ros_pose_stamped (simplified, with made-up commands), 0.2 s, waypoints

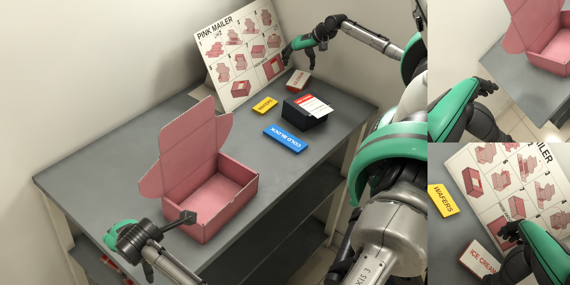R 464 -605 104, 2 -17 -99, 99 14 -1, 80, tips 16 0 124, 21 94 125, 4 96 125, -12 96 122, -27 92 108. L 456 376 173, -1 -2 -100, -87 50 -1, 96, tips 15 12 123, 21 -106 124, 4 -107 125, -12 -106 122, -29 -104 102. Base. Camera 56 767 983, 36 -65 -67, -87 -49 0
right_pose: {position: {x: 0.4642, y: -0.6052, z: 0.1043}, orientation: {x: 0.653, y: 0.752, z: -0.059, w: 0.063}}
right_gripper: {position: 0.0801}
right_thumb: {thumb_x: 0.0155, thumb_y: -0.0003, thumb_z: 0.1241}
right_index: {index_x: 0.0212, index_y: 0.0942, index_z: 0.1253}
right_middle: {middle_x: 0.0042, middle_y: 0.0956, middle_z: 0.1254}
right_ring: {ring_x: -0.0122, ring_y: 0.0960, ring_z: 0.1216}
right_little: {little_x: -0.0270, little_y: 0.0922, little_z: 0.1080}
left_pose: {position: {x: 0.4561, y: 0.3757, z: 0.1732}, orientation: {x: 0.502, y: -0.865, z: 0.009, w: 0.010}}
left_gripper: {position: 0.0960}
left_thumb: {thumb_x: 0.0148, thumb_y: 0.0120, thumb_z: 0.1229}
left_index: {index_x: 0.0212, index_y: -0.1057, index_z: 0.1242}
left_middle: {middle_x: 0.0039, middle_y: -0.1066, middle_z: 0.1254}
left_ring: {ring_x: -0.0122, ring_y: -0.1064, ring_z: 0.1216}
left_little: {little_x: -0.0285, little_y: -0.1045, little_z: 0.1022}
base: {forward: 0.0000, left: 0.0000, turn_left: 0.000}

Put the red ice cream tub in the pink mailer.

right_pose: {position: {x: 0.4662, y: -0.6197, z: 0.0861}, orientation: {x: 0.688, y: 0.718, z: -0.073, w: 0.079}}
right_gripper: {position: 0.0793}
right_thumb: {thumb_x: 0.0145, thumb_y: -0.0003, thumb_z: 0.1240}
right_index: {index_x: 0.0213, index_y: 0.0943, index_z: 0.1252}
right_middle: {middle_x: 0.0044, middle_y: 0.0947, middle_z: 0.1254}
right_ring: {ring_x: -0.0122, ring_y: 0.0953, ring_z: 0.1216}
right_little: {little_x: -0.0279, little_y: 0.0953, little_z: 0.1065}
left_pose: {position: {x: 0.4563, y: 0.3759, z: 0.1729}, orientation: {x: 0.499, y: -0.867, z: 0.008, w: 0.009}}
left_thumb: {thumb_x: 0.0149, thumb_y: 0.0121, thumb_z: 0.1228}
left_index: {index_x: 0.0208, index_y: -0.1052, index_z: 0.1242}
left_middle: {middle_x: 0.0038, middle_y: -0.1067, middle_z: 0.1253}
left_ring: {ring_x: -0.0122, ring_y: -0.1066, ring_z: 0.1215}
left_little: {little_x: -0.0284, little_y: -0.1047, little_z: 0.1023}
base: {forward: 0.0001, left: -0.0002, turn_left: 0.000}
